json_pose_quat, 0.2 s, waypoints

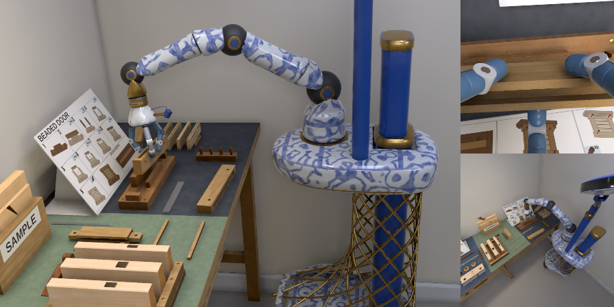R 599 224 131, -12 14 -98, 52 86 6, 47, tips 0 -38 147, 35 15 147, -16 9 142. Base. Camera -63 1806 908, 22 -88 -43, -98 -21 -8
{"arm": {"position": [0.599, 0.224, 0.131], "rotation": [0.078, -0.264, -0.960, -0.053], "gripper": 0.047, "thumb": [0.000, -0.038, 0.147], "index": [0.035, 0.015, 0.147], "middle": [-0.016, 0.009, 0.142]}, "base": [0.000, 0.000, 0.000]}

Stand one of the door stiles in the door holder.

{"arm": {"position": [0.616, 0.224, 0.119], "rotation": [0.054, -0.268, -0.962, 0.008], "gripper": 0.032, "thumb": [0.000, -0.036, 0.146], "index": [0.032, 0.018, 0.146], "middle": [-0.004, 0.002, 0.136]}}
